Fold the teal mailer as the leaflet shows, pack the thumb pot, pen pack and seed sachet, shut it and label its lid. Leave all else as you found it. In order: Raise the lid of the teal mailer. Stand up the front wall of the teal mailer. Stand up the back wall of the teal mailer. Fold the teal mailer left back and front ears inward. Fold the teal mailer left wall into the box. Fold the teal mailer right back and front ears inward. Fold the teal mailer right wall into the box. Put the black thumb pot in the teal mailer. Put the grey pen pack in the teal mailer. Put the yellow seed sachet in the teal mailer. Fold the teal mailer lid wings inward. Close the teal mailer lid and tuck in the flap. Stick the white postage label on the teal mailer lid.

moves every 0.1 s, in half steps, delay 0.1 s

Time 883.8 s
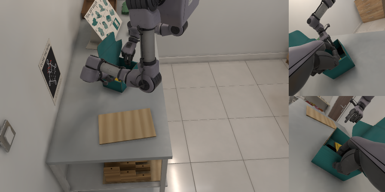C546 R473760580490598481457479412003t515540623i521558625m505558625r488543556l472540551e547687572 L449743515509598519456521413000t532422595i527389621m505460564r489463558l473464555e503686456

Lt500501501
Lt500510511i500501501m500502506
Lt496535527i500503502m500497530r500499502
Lt489563530i499505503m500474553r500499504l500500502
Lt486576518m500440552r500498506l500499504
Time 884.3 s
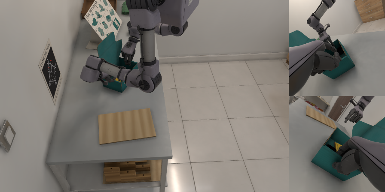C546 R473760580490598481457479412003t515540623i521558625m505558625r488543556l472540551e547687572 L449743515509598519456521413000t532432606i526390622m505462573r489462559l473464555e504686456

Lt486558504m500443531r500498506
Lt492533497m500462508l500499503
Lt496513497m500482500
hold
